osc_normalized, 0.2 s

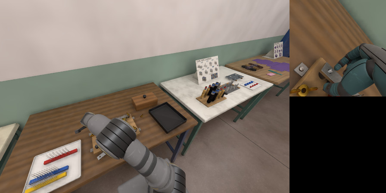R 550 239 45, 0 0 -100, 100 1 0, 19, tips 13 18 104, 12 61 105, 6 36 62. Base. Head -26 38. Camera 17 121 651, 70 -35 -62, -45 -90 0

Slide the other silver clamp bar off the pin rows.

[0.002, -0.002, -0.003, 0.000, 0.000, 0.000, 0.60, -0.001, 0.020, 0.000, 0.001, -0.008, 0.000, 0.000, 0.000, 0.000, 0.000, 0.000, 0.000, 0.000, 0.000]
